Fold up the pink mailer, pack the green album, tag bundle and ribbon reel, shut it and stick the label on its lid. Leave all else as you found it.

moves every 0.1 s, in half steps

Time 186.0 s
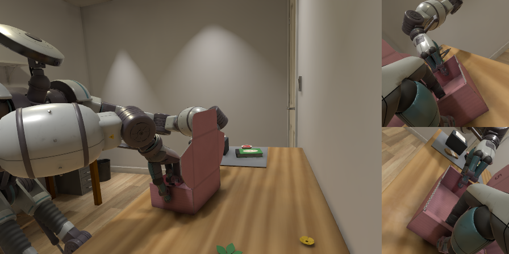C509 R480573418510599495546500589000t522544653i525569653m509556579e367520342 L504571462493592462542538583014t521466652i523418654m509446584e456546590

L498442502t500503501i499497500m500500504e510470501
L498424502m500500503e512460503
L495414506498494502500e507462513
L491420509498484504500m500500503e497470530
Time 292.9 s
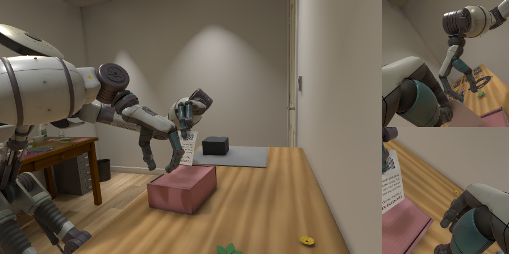C509 R477547408500600499597500474034t522531654i530585654m506585654e364498340 L494535449491576436516565574000t522451652i525435654m508445579e453552591

L470510435
L480506460
hold
L500500502
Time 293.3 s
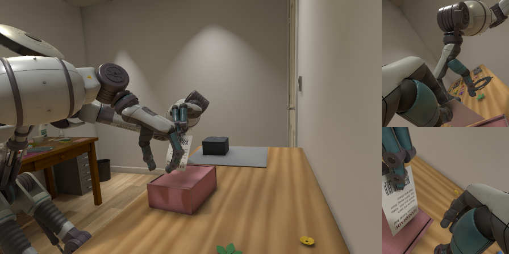C509 R477547408500600499597500474034t522531654i530585654m506585654e364499340 L490536439491576436516565574000t522451652i525435654m508445579e455552586

hold
Lt502493498
hold
L497506492507500495500
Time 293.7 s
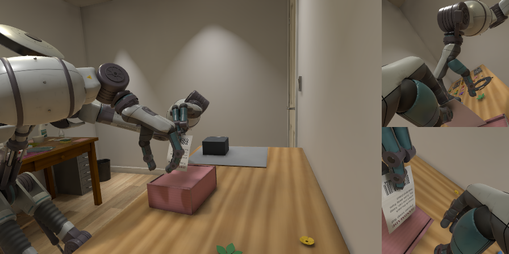C509 R477547408500600499597500474034t522531654i530585654m506585654e364499340 L490536440491576436516565574000t522451652i525435654m508445579e455552586

L488516477519500486500
L487524473524500484500
L490530481517500490500
L500532500509500495500
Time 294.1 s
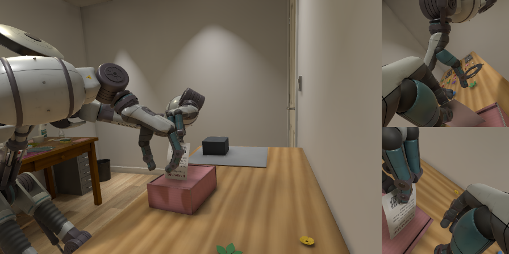C509 R477547408500600499597500474034t522531654i530585654m506585654e364499340 L488541435498584446522553582000t522451652i525435654m508445579e458546583

L510530521
L517528534t502492498e488510525
L517530534t502493498i501506498e487510527
L514532525t502495499i500504499
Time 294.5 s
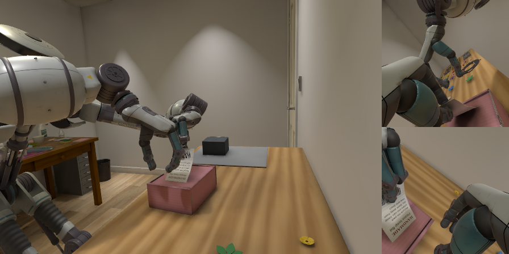C509 R477547409500600499597500474034t522531654i530585654m506585654e364499340 L491548441499585447522552583000t522451652i525435654m508445579e456548588

L510538519
L507542515
L505542511t502494498i501505498
R508506521500504498500 L505536511i501506498
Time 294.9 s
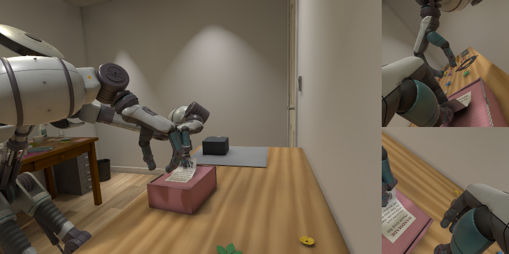C509 R477547409500600499596500474034t522531654i530585654m506585654e363499339 L493557445499585447522552583000t522451652i525435654m508445579e453553590

R520514558498514496500 L507520515t502493498
R532520585498520496500e588498545 L506514517
R537522596498522496500e599498556 L507512511
R532528583498518496500e585502552 L504510504
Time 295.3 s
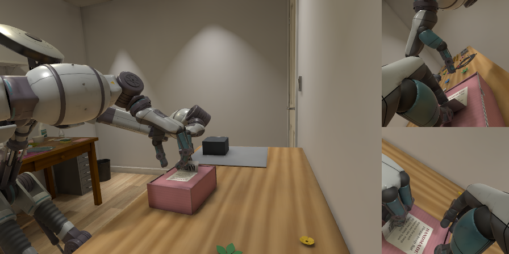C509 R484551426503600498592497460034t522531654i530585654m506585654e379499347 L494561447499585447522552583000t522451652i525435654m508445579e452555592

R524540563498512498500 Lt502493498i501507498
R518540540 Lt502493497i501508497
R511544529 L498502498t502492497
R508536519 Lt502491497i501509497
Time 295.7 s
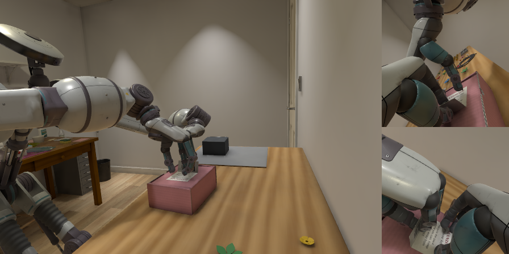C509 R487560435504600498590496457034t522531654i530585654m506585654e390503355 L494561447499585447522552583000t522451652i525435654m508445579e451555592

R505528509 Li501508497
R502518502
hold
hold
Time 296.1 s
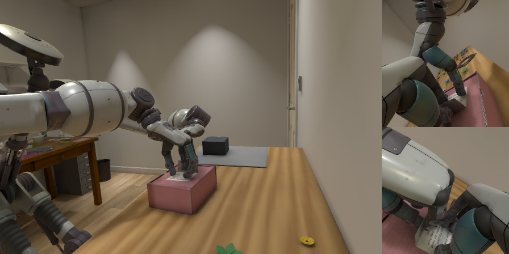C509 R488562435503600498590496457034t521531653i530585654m506585654e391505355 L494561447499585447522552583000t522451652i525435654m508445579e451555592

hold
Lt502496499i501504499
L500500498t500501500i500501500
L500498498i500499500
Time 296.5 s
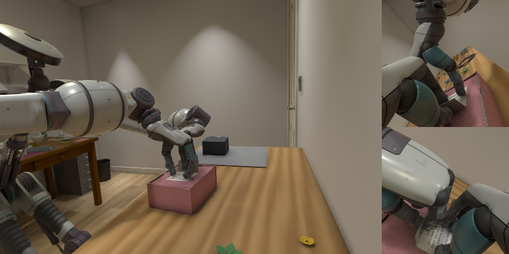C509 R488562435503600498590496457034t521531653i530585654m506585654e391505355 L494560447499585447522552583000t521452652i525434654m508445579e451555592

Rt501499499 Lt500501500
L502498502i500499500
L504496504t501501500i500498500
L505496509t500505500i499494500m500500501
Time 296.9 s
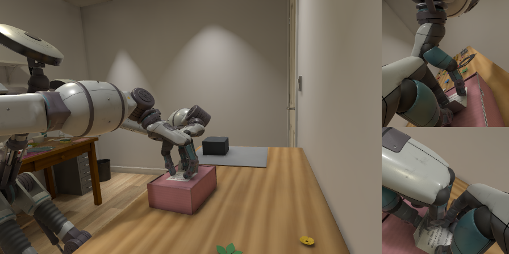C509 R488562435504600498590496457035t521530652i530585654m506585654e391505355 L494560447499585447522552583000t521454653i525433654m508445579e451555592

Rt501505500i500497500m500499500 L507496513t500510500i498490500m500499504
Rt501512498i500493498m500497499 L508496517t500511500m500501505
Rt500518496i500489497m500495498 L512498519t500511501i499494501m500501509
Rt499496501i500503501m500501501 L512500521t500508501m500501506
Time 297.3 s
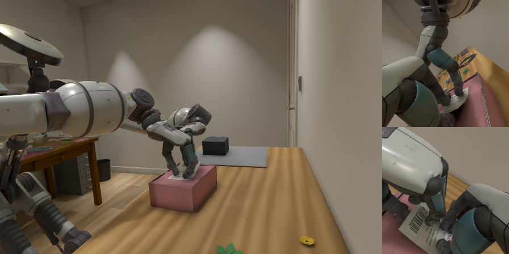C509 R488563435504600498590495457016t523543650i530577652m506582653e391505355 L495559451499585447522552583007t522462652i523423655m509446587e451554593

Ri500508502 L512502523m500498505e498492516
Rt498485504i500511503m500504502 L513500527t499507501m500500503
Rt498488503i500507502m500503501 L519494532m500500503
Rt497489502i500504501 L526482545
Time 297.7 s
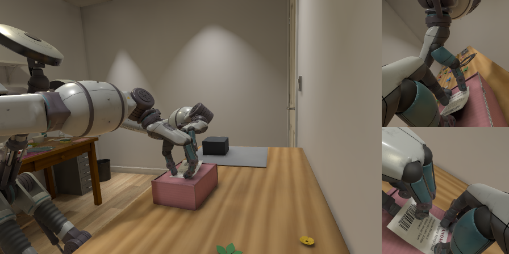C509 R488562435504600498590495457032t524534653i530587655m506585655e391505355 L498559455499585447522552583011t522465653i523422655m509445591e450553597

Rt496490501m500500499 L529470555t499503501m500500502
L532454563t500496500e497472532
Ri500500499m500499500 L533444570t500494500e499464534
L537434574t500494500
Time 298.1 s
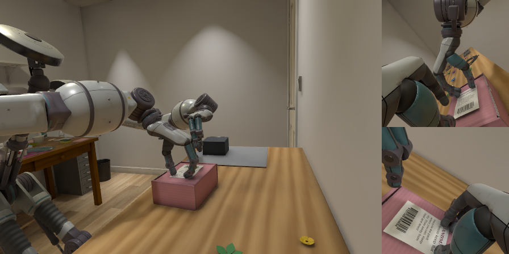C509 R488562436504600498590496457036t522530653i530588655m506585654e391505355 L505548471499585447522552583010t521464653i523422655m509445593e449548604

Rt497493501i500499500 L535440570t500497500
Ri500498500 L524460543
Rt497494501 L509488515
Ri500498500
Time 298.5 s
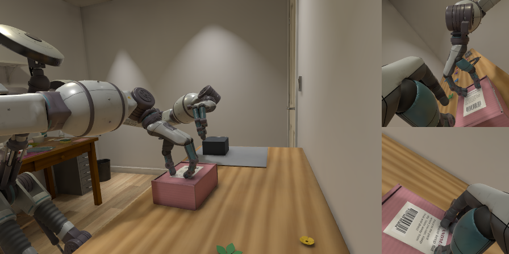C509 R488562436504600498590496457037t521529654i530586655m506585655e391505355 L509541479499585447522552583008t522462653i523422655m509445593e449544607

Rt498495501
Rt498496501
Rt498497500
Rt498498500 L502502498
hold
Rt498499500
Rt498500500
hold
Rt499501500
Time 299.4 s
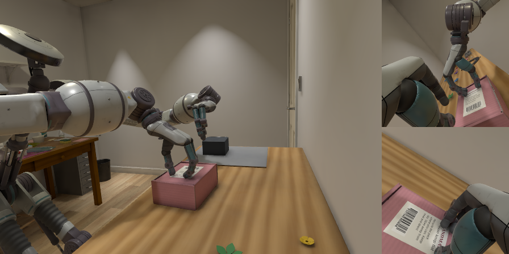C509 R488562436503600498590496457037t521528654i530585655m506585655e391505355 L509541479499585447522552583008t522462653i523422655m509445593e449544607

R500504500e500492500
R502490504t499502500 L502502498
R514482525498498498500
R527484557498496498500t501502500
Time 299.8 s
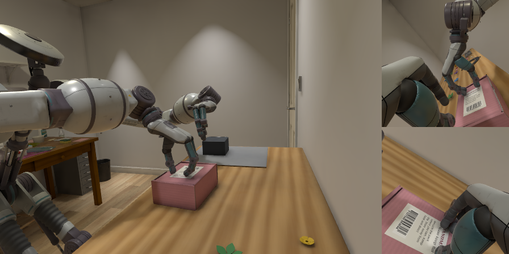C509 R488561436503600498590496457036t520529654i530585655m506585655e393503357 L509541478499585447522552583008t522462653i523422655m509445593e449544607

R528502563e548494543
R518520540500498500500e530504527
R507522513
hold
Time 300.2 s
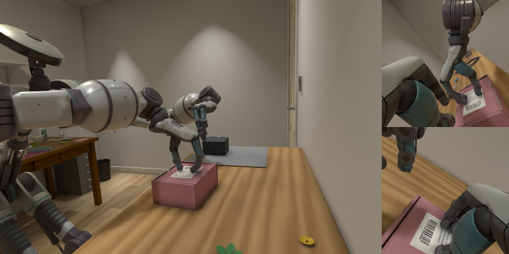C509 R493562447504600498591496459034t520531653i530585655m506585655e400504363 L509541479499585447522552583008t522462653i523422655m509445593e449544607

R500500500
R504486504
R510480519
R518486540
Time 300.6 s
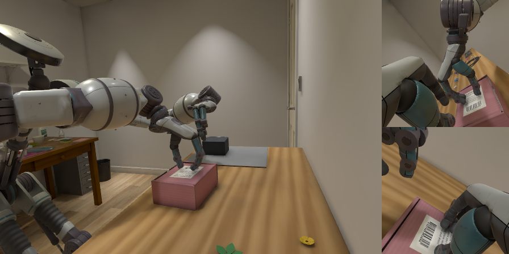C509 R493560447504600498591496459034t521531654i530585655m506585655e401503364 L509541478499585447522552583008t522462653i523422655m509445593e449544607

R518504542e531498531
R512522525e522504524
R503524508
hold
